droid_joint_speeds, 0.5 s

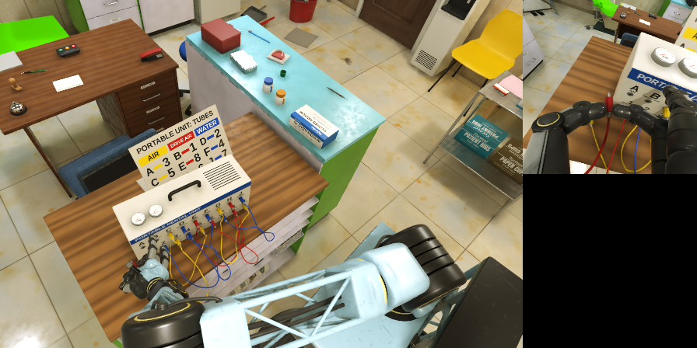R joints -68 74 -26 109 43 -33 104, 663 375 175, 79 -1 -61, 10 -98 15, 7, tips 0 -17 158, 30 97 176, 0 13 160, -30 95 176. Torso joints 902. Base. Camera 147 449 1303, 36 -47 -80, -70 -71 9

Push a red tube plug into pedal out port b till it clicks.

[-0.09, 0.23, -0.13, -0.04, 0.76, 0.17, -0.10, 1.00, 0.000, 0.000, 0.000, 0.000, 0.000, 0.000, 0.000, 0.000, 0.000, 0.000, -0.002, 0.003, -0.003, 0.000, 0.000, 0.000]
